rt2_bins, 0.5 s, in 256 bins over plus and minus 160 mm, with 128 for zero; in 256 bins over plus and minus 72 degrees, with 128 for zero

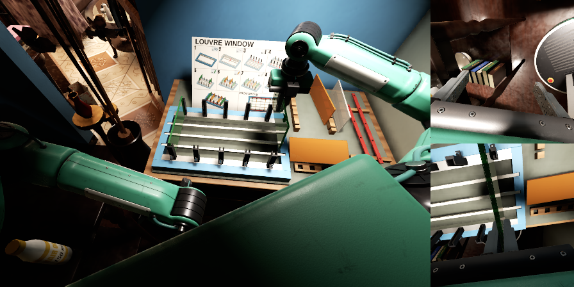R 463 -410 238, -6 3 -100, -47 -88 0, 6. L 299 65 90, 16 46 -87, -66 -61 -44, 110. Base. Head -24 56. Camera 122 -31 712, 52 -23 -83, -40 -92 0

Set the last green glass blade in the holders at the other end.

0 130 128 122 128 128 127 255 128 128 128 128 128 128 0 128 128 128 128 128
